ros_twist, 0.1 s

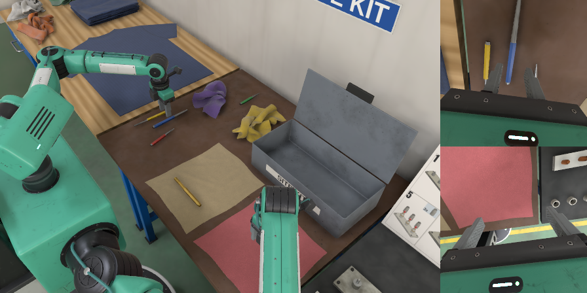R 426 -390 155, 0 0 -100, 0 -100 0, 110. L 570 350 65, 1 0 -100, -3 -100 0, 39. Base. Camera 49 -682 1012, 43 56 -71, 78 -62 -2

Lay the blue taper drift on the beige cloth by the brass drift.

right_twist: {linear: {x: 0.000, y: 0.000, z: 0.000}, angular: {x: 0.00, y: 0.00, z: 0.00}}
right_gripper: {position: 0.110}
left_twist: {linear: {x: -0.002, y: 0.001, z: -0.019}, angular: {x: 0.00, y: 0.00, z: 0.00}}
left_gripper: {position: 0.039}
cmd_vel: {linear: {x: 0.000, y: 0.000}, angular: {z: 0.00}}
